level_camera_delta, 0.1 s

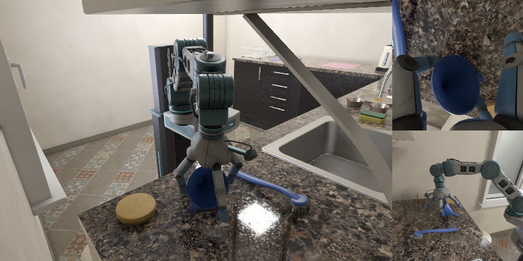R 21 387 536, -5 98 17, -96 0 -28, 106, tips 0 -61 157, 114 0 146, 0 64 158, -113 0 147. Camera 450, -1 40 92, 100 3 0

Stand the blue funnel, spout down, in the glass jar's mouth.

R500498500499500500485t500505500i494500504m500490500r507500505
